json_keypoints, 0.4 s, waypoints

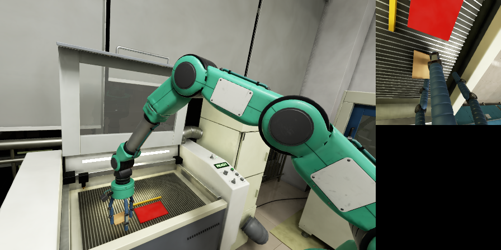R 745 288 44, -14 -2 -99, -48 -87 8, 84. Camera 61 487 710, 79 -57 -23, -55 -82 13
{"arm": {"points": [761.6, 290.0, 162.5, 769.8, 333.6, 39.4, 719.7, 242.4, 48.0]}}

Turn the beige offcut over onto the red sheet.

{"arm": {"points": [788.4, 258.4, 187.4, 767.9, 304.8, 67.6, 771.3, 204.3, 70.3]}}
